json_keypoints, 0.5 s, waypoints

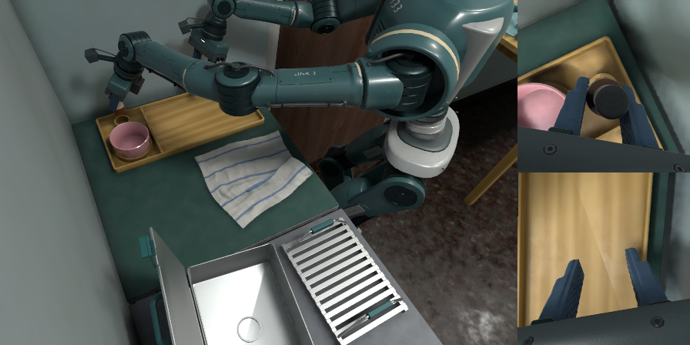R 567 151 917, 15 39 -91, 94 -35 0, 44. L 709 341 908, 43 13 -89, 28 -96 -1, 30. Base. Camera 71 859 1617, 22 -55 -80, -89 -44 6
{"right": {"points": [549.1, 104.3, 1026.2, 536.8, 161.7, 916.8, 596.3, 139.5, 916.9]}, "left": {"points": [656.8, 325.2, 1015.0, 715.8, 316.4, 907.9, 701.9, 365.0, 908.1]}, "base": [0.0, 0.0, 0.000]}

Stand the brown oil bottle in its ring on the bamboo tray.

{"right": {"points": [548.8, 104.6, 1026.5, 536.4, 162.1, 917.2, 596.0, 139.9, 917.3]}, "left": {"points": [661.7, 323.3, 983.2, 717.3, 327.5, 876.4, 712.0, 347.7, 876.5]}}
